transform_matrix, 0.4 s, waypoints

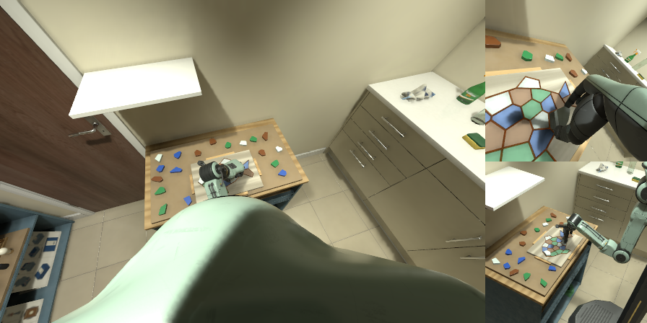R 495 -28 80, 0 0 -100, 59 -81 0, 30, tips 20 23 148, 20 89 150, 8 54 76, -14 52 67. Base. Camera 98 -11 862, 52 -9 -85, -17 -99 0
matrix: 0.808 0.589 -0.003 0.495 0.589 -0.808 0.001 -0.028 -0.002 -0.002 -1.000 0.080; gripper: 0.030; thumb: 0.020 0.023 0.148; index: 0.020 0.089 0.150; middle: 0.008 0.054 0.076; ring: -0.014 0.052 0.067
base: 0.000 0.000 0.000

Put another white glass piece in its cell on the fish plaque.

matrix: 0.808 0.589 -0.004 0.496 0.589 -0.808 0.000 -0.028 -0.003 -0.002 -1.000 0.073; gripper: 0.014; thumb: 0.020 0.030 0.147; index: 0.021 0.081 0.149
